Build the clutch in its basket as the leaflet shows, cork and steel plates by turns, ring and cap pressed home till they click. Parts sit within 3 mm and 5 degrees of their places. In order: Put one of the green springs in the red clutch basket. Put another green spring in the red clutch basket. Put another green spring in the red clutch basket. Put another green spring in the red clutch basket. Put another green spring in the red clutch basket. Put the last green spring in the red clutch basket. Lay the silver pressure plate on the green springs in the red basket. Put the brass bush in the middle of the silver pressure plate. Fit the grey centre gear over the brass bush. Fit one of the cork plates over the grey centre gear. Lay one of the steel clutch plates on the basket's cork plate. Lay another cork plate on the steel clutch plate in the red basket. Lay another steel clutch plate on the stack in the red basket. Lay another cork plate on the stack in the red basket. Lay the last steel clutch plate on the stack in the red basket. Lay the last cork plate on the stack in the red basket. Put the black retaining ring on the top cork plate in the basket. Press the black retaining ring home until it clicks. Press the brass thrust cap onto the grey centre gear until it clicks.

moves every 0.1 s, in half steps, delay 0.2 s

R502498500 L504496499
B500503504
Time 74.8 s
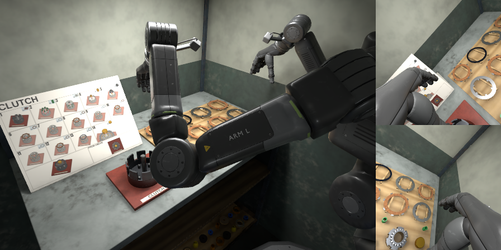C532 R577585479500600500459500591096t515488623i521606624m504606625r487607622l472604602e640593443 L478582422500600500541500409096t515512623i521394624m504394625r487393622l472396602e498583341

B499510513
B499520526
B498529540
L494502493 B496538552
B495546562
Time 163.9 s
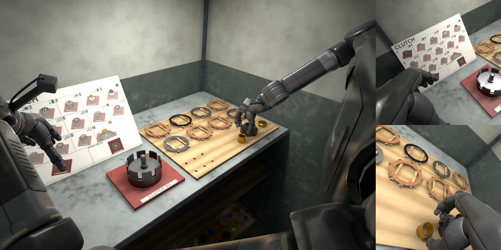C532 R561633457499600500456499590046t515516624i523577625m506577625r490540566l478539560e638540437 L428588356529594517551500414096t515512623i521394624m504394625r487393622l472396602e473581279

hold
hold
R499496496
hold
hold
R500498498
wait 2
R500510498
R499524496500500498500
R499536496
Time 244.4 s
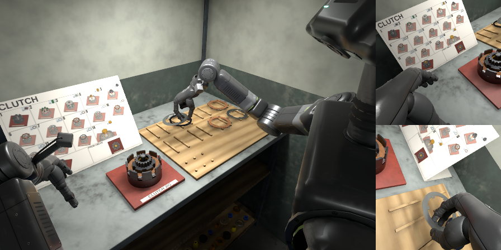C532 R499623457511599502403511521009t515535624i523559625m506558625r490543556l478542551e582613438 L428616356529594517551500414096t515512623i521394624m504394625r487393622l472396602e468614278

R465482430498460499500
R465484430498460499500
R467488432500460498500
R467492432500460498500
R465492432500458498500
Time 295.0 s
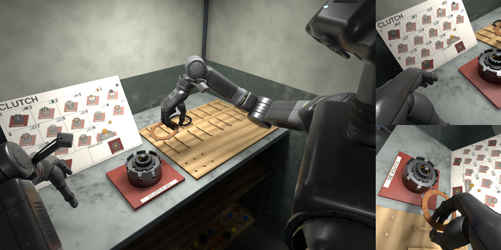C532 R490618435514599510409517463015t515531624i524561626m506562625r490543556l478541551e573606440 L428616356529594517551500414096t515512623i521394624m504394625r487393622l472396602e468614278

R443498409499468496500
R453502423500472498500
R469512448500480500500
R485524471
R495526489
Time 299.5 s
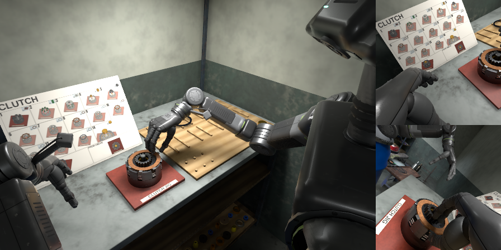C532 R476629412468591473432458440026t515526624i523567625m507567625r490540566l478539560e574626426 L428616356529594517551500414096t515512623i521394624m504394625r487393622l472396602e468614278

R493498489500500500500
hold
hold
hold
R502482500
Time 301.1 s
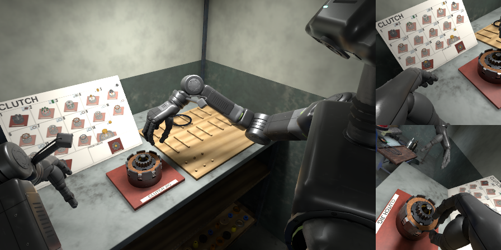C532 R476621415482597487416478450021t515530624i524566625m506565625r490540566l479539559e571619432 L428616356530594517551500414096t515512623i521394624m504394625r487393622l472396602e468614278

R530502575494540499500t501506499i500497500m500497499r500500498l500501498
R530504573495540497500t500499500i500499500m501500500r499500500l500501500
R527508572497538495500t500501500i500499500m500499500r499500500
R527512570496538493500t499496501i500501501m500501501r500500501l500500501
R526514566498538490500
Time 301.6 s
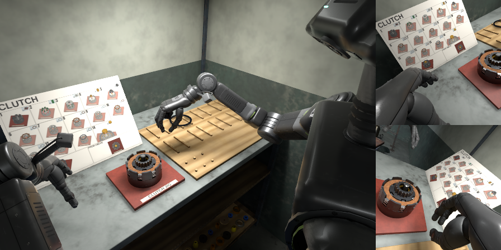C532 R483622434478597488405476483014t516534623i524563625m506562625r490540565l479539559e584619434 L428616356529594517551500414096t515512623i521394624m504394625r487393622l472396602e468614278

R526516566499540488500
R523518564501538487500
R523520562501538487500
R522520560501538487500
R522518560501538487500
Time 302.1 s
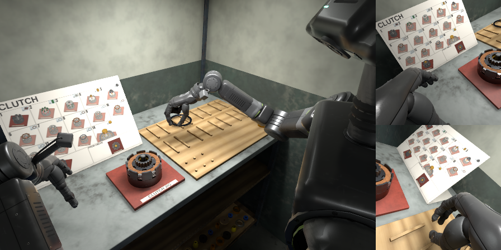C532 R491626454483598493403484519018t515530624i524563626m506563625r490540566l479540559e590617436 L428616356529594517551500414096t515512623i521394624m504394625r487393622l472396602e468614278

R521518565499538486500
R521518565499538486500
R523520562501538487500
R522520560501536487500
R522518560501536487500
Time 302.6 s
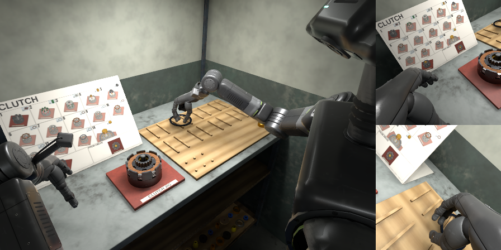C532 R496632471493600496414496550018t515530624i524563626m506563625r490540566l479540559e589615437 L428616356529594517551500414096t515512623i521394624m504394625r487393622l472396602e468614278

R519516555499532488500
R516512541500526490500
R510508526501518494500
R505502511
hold
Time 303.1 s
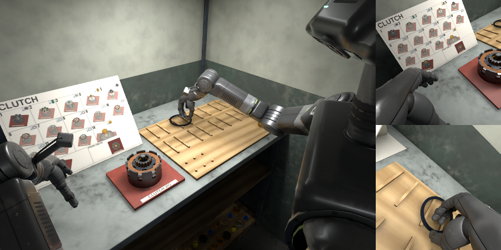C532 R502637485502600496431504573018t515530624i524563626m506563625r490540566l479540559e586613438 L428616356529594517551500414096t515512623i521394624m504394625r487393622l472396602e468614278

R502496500502500500500
R501496498
hold
R500504498
R500516498
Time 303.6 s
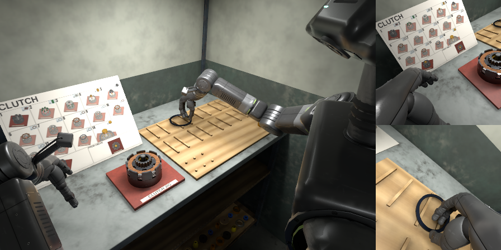C532 R503638487503600497434505575018t515530624i524563626m506563625r490540566l479540559e585613438 L428616356529594517551500414096t515512623i521394624m504394625r487393622l472396602e468614278

R501530498
R501536498
R502534500
R501528498
R501516498
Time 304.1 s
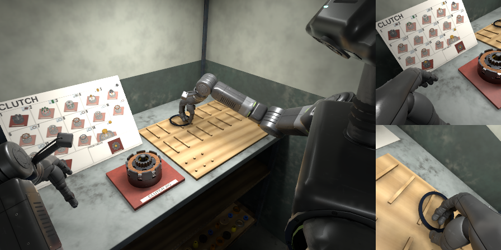C532 R503643487503600497434505575018t515530624i524563626m506563625r490540566l479540559e586615437 L428616356529594517551500414096t515512623i521394624m504394625r487393622l472396602e468614278

hold
hold
Rt500503500i500496500m500497500
Rt500505500i500494500m500495500
Ri500493500m500495500
R501500498t500504500i500493499m500495500
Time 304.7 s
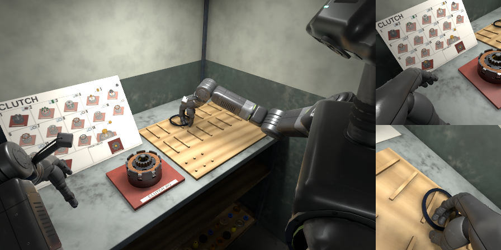C532 R503647487503600497434504575017t515531624i524563626m506563625r490540566l479540559e586616436 L428616356529594517551500414096t515512623i521394624m504394625r487393622l472396602e468614278

Rt500504500i500493499m500495500
Rt500499500m500495500
Rt500504499i499497499m500498499
Rt502514495i498494497m500495497r500500498l500500498
Rt503523491i498491496m500493495r500500497
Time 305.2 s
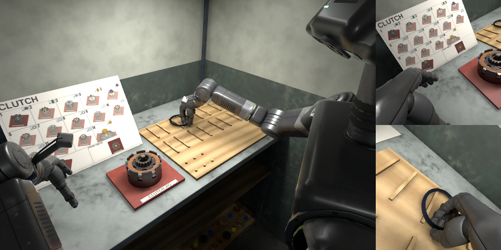C532 R503647487503600497434504575006t515534625i524555626m506556626r490540566l479540559e586616436 L428616356529594517551500414096t515512623i521394624m504394625r487393622l472396602e468614278

Rt503525490i498490496m499491495l501500497
Ri497489496m499490495r500500497
R500494498t503522491r500500497l501501498
R500488498i497488495l501500498
R500480500r500500497l500500498
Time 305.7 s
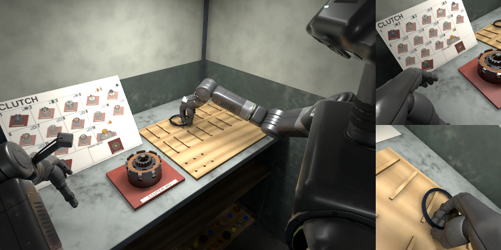C532 R503647487503600497434504575003t515537624i523555625m506555625r490540562l479540556e586617436 L428616356529594517551500414096t515512623i521394624m504394625r487393622l472396602e468614278

R502472500
R501470498r500501497l500500498
R501472498
R500482498
Rt503521492r500501498l500501498
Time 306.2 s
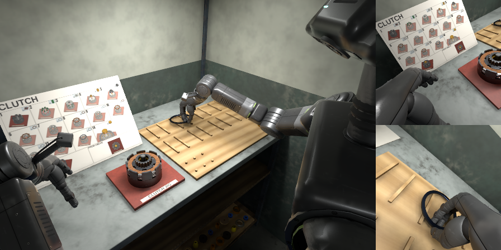C532 R503643487503600497434505575003t515537624i523555626m506556625r490540558l479540553e586615437 L428616356529594517551500414096t515512623i521394624m504394625r487393622l472396602e468614278

R501496498
hold
Rm499489494r499502499l500501499
hold
hold
R499494496
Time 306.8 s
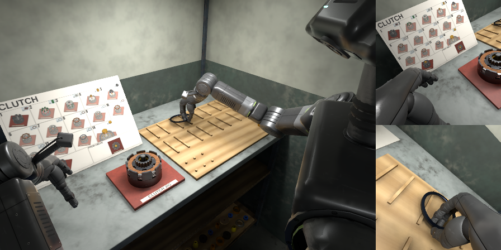C532 R503641487503600497434505575003t515537624i523555626m506556625r490542556l478541551e585615437 L428616356529594517551500414096t515512623i521394624m504394625r487393622l472396602e468614278

hold
hold
hold
R499480496
R498466492502498500500
R493456481502488500500
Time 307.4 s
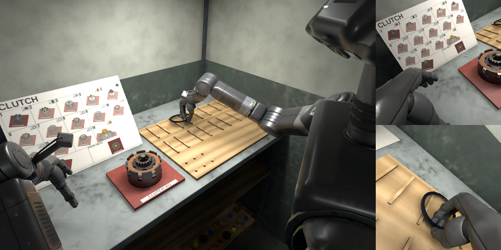C532 R503641487503600497434505575003t515537624i523555626m506556625r490543556l478542551e585615437 L428616356529594517551500414096t515512623i521394624m504394625r487393622l472396602e468614278

R489458463500480500500
R484464448500470500500
R479468437500464500500
R476472432500460502500
R475472430500460502500
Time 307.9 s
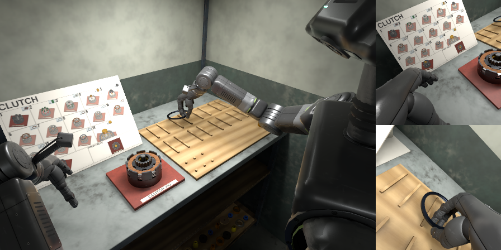C532 R500633481504600497426505567003t515537624i523555626m506556625r490543556l478542551e585612439 L428616356529594517551500414096t515512623i521394624m504394625r487393622l472396602e468614278

R477474429500460500500
R477472429500460500500
R476474432498460500500
R476474432498460500500
R476474432500462500500
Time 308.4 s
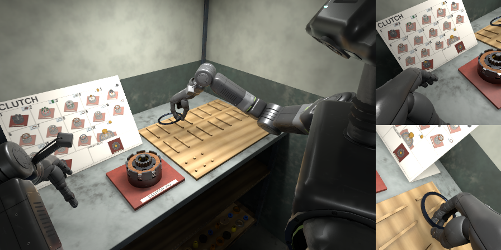C532 R494627464504600499407504537003t515537624i523555626m506556625r490543556l478542551e582612439 L428616356529594517551500414096t515512623i521394624m504394625r487393622l472396602e468614278

R477474429500460500500
R478474431500460500500
R478478431498460500500
R477482429498460500500
R478486431500460500500
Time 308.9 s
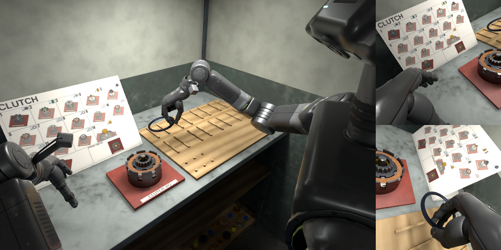C532 R488621447505600501400505503003t515537624i523555626m506556625r490543556l478542551e576611438 L428616356529594517551500414096t515512623i521394624m504394625r487393622l472396602e468614278

R478490431500460502500
R476492432499462502500
R477494429498462500500
R478496431500460500500
R478496431500460500500
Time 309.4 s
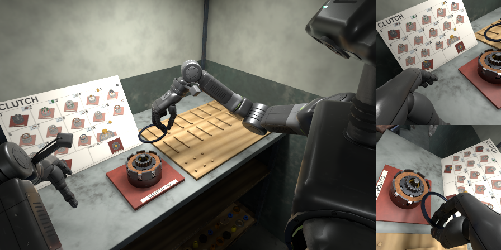C532 R482619430504600502405504469003t515537624i523555626m506556625r490543556l478542551e567611435 L428616356529594517551500414096t515512623i521394624m504394625r487393622l472396602e468614278

R479498435498462500500t502520492
R483500444498468500500
R486506458500476502500
R492518475500486502500
R497526486
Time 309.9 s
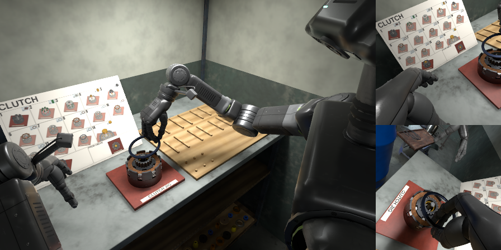C532 R476619414503600503420504440003t514537624i523555626m506556625r490543556l478542551e557610431 L428616356529594517551500414096t515512623i521394624m504394625r487393622l472396602e468614278

R501520496498498500500
hold
hold
hold
hold
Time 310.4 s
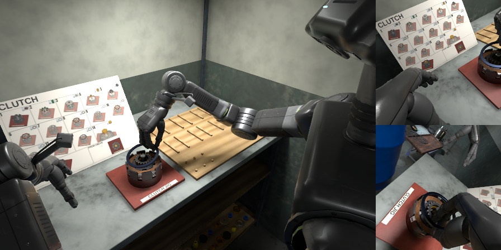C532 R474623410503600503425504434003t514537624i523555626m506556625r490543556l478542551e556612429 L428616356529594517551500414096t515512623i521394624m504394625r487393622l472396602e468614278

hold
R504498499
hold
hold
hold
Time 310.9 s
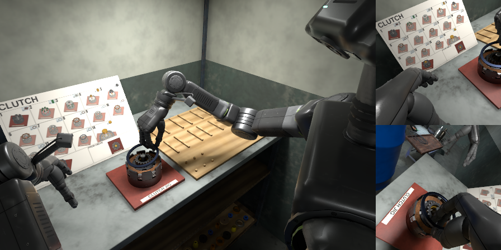C532 R475623411503600503425504434003t514537624i523555626m506556625r490543556l478542551e556612429 L428616356530594517551500414096t515512623i521394624m504394625r487393622l472396602e468614278

R502504500
R502510501
R504514501
R504514499t502515495i498490496m500491495
Rt501505499i500497499m500497499
Rt500499500i500501500m500501500
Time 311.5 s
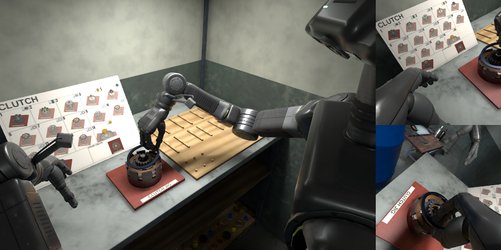C532 R475625411503600503425504434003t514537624i523555626m506556625r490543556l478542551e557613429 L428616356530594517551500414096t515512623i521394624m504394625r487393622l472396602e468614278

Rt500499500i500502500m499501500
Rt500498500i499502500m500502500
Rt500498500i500502500
Rt500495500i500507500m500506500r500499501l500499501
R502498500500500498500t500492500i500509499m500509499r500499502
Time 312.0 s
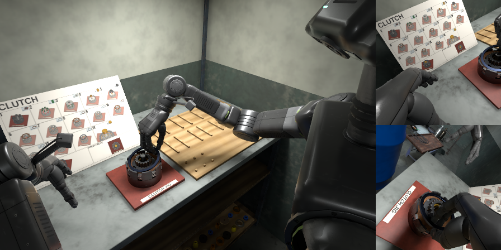C532 R475626411503600502425504434008t514535624i523558626m506558626r490543556l478542551e558614429 L428616356529594517551500414096t515512623i521394624m504394625r487393622l472396602e468614278

Rt501493500r500498506l500499504
Ri500504500r500499504l501499503
Rr500497504l501499506
Rr500499505
Rl501499504
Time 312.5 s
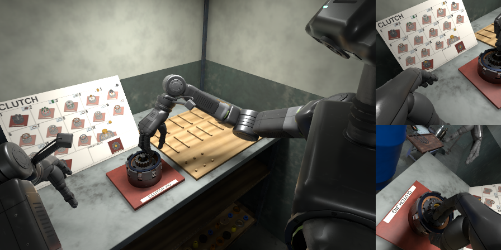C532 R475626411503600502425504434024t515527624i523566625m506567625r490541559l478540553e557613429 L428616356530594517551500414096t515512623i521394624m504394625r487393622l472396602e468614278

Rl500500502
Rr500500502
Rr500500501l500500501
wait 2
R503498497497500505500
R506498492492500510500
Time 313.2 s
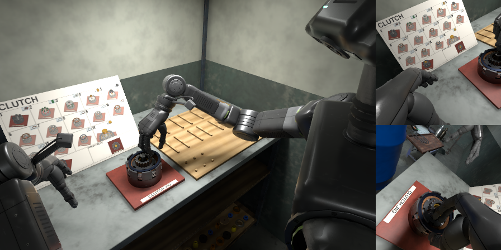C532 R475626411503600502425504434026t515526624i523567626m506568625r490540566l478539560e557613429 L428616356530594517551500414096t515512623i521394624m504394625r487393622l472396602e468614278

R511498487487500515500
R515496484484500520500
R518496481481500523500
R516498482481500523500
R513500487484500518500
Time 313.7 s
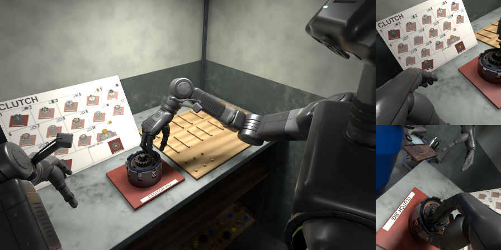C532 R477626408492599493425489435026t515526624i523567626m506568625r490540566l478539560e562618429 L428616356530594517551500414096t515512623i521394624m504394625r487393622l472396602e468614278

R507502494487500515500
R504504499487500515500
R504506501485500516500
R504506501487500513500
R502504501490500511500
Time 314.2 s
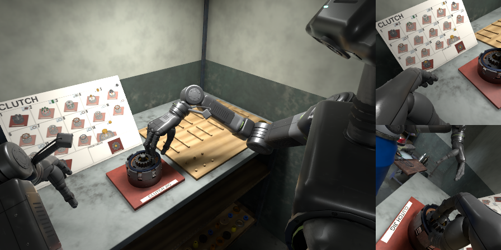C532 R478627405478596481428471437026t515526624i523567626m506568625r490540566l478539560e571625426 L428616356530594517551500414096t515512623i521394624m504394625r487393622l472396602e468614278

R498500499
R493498496499500502500
R490498494
R492498494
R495498497
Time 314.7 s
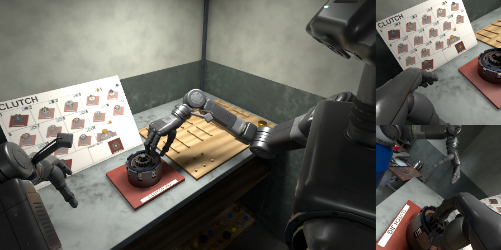C532 R477628405470592474431461440026t515526624i523567626m506568625r490540566l478539560e574628424 L428616356529594517551500414096t515512623i521394624m504394625r487393622l472396602e468614278

hold
hold
hold
R501486498500502500500
R500476498501504498500t500497500i501503499m500503500
R495476497503508495500t500491500i501509499m500509500
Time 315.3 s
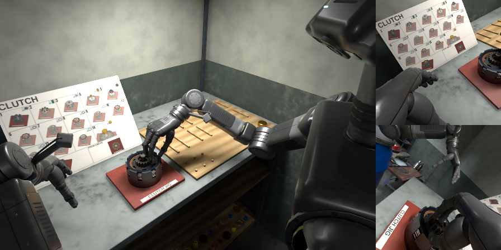C532 R476628405470592474431461440026t515526624i523567626m506568625r490540566l478539560e572628423 L428616356529594517551500414096t515512623i521394624m504394625r487393622l472396602e468614278

R493488496504512491500t500486500i500514500m500514500
R486496495507518486500t500483500i500517500m500517500
R482498494510524481500t500482500i500518500m500518500
R480498492511530479500t500486500i500513500m500513500
R477500491511532479500
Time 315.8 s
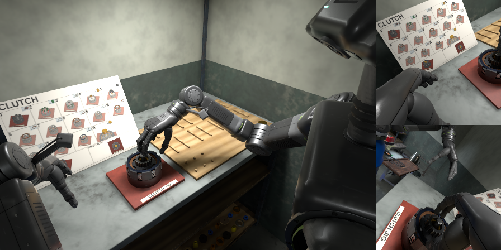C532 R474625404475595481422469446057t515511624i524583625m506584625r490540566l478539560e570626425 L428616356529594517551500414096t515512623i521394624m504394625r487393622l472396602e468614278

R478498493511532479500
R478498493511530479500i500501500
R478498493510530481500
R480498494510528483500
R486498495509522486500
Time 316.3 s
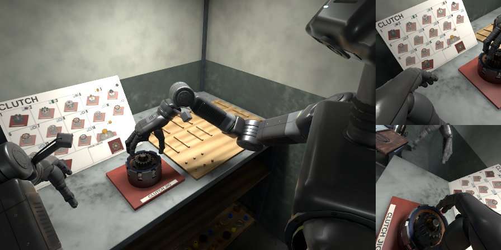C532 R468625403491599495406490468079t515500624i524594625m506594625r490540566l478539560e561621425 L428616356529594517551500414096t515512623i521394624m504394625r487393622l472396602e468614278

R491498496506514490500
hold
hold
R502496500500500500500
hold
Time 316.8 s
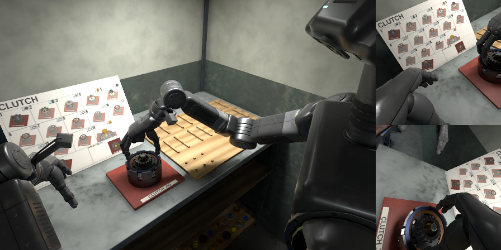C532 R466625403500600500402500481079t515500624i524594625m506594625r490540566l478539560e553618423 L428616356530594517551500414096t515512623i521394624m504394625r487393622l472396602e468614278

hold
R502512500
R504524499
R504528499
R504520499
